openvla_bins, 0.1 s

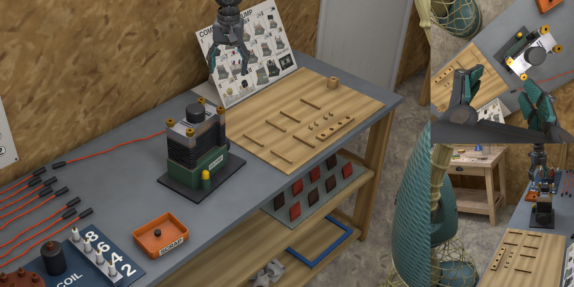R 38 -223 1644, 1 78 62, -99 -9 13, 80. Camera 1197, -1 -79 -62

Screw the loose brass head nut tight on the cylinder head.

128 128 128 128 128 128 181
